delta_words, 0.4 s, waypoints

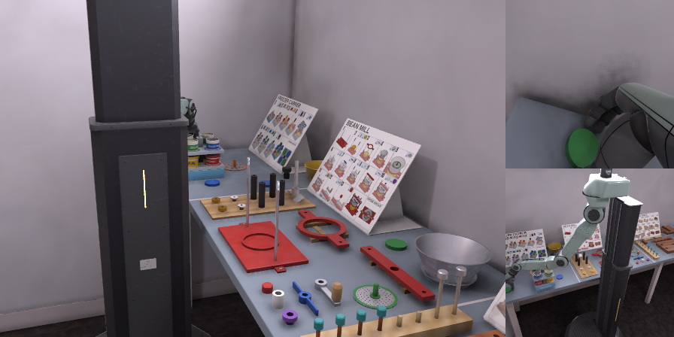R -291 581 2160, 0 100 0, 7 0 100, 66, tips 19 13 149, 31 99 150, 8 99 150, -13 48 80. Base. Camera 600, 1 29 96, 100 -2 0

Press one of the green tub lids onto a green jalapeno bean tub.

R down 1 close 22t500513500i500488500m500488500r500500500
